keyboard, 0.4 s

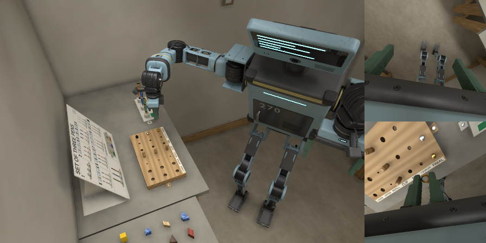R -145 821 925, 0 100 0, -1 0 100, 15. L 395 576 444, 0 100 0, -85 0 53, 110. Base. Camera 988, -1 68 73, 100 2 0

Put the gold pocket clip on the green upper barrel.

R> a38 r17 w78 x3
